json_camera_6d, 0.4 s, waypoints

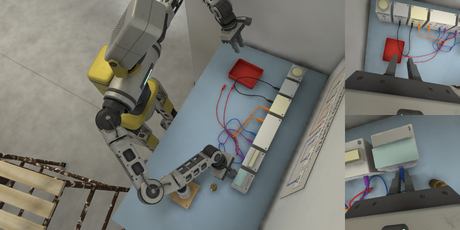R 265 271 1193, 52 55 66, -51 81 -28, 11. L 302 -306 1192, 48 58 66, -60 77 -24, 27. Base. Camera 1274, -14 -39 -91
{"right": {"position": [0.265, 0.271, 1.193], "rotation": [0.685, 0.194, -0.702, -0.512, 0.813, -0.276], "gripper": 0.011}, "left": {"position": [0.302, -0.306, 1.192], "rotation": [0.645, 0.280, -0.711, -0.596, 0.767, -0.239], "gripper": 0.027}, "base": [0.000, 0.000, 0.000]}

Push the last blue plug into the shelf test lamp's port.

{"right": {"position": [0.264, 0.270, 1.194], "rotation": [0.686, 0.196, -0.700, -0.511, 0.815, -0.273], "gripper": 0.027}, "left": {"position": [0.301, -0.306, 1.192], "rotation": [0.645, 0.280, -0.711, -0.595, 0.767, -0.238], "gripper": 0.027}, "base": [0.000, 0.000, 0.000]}
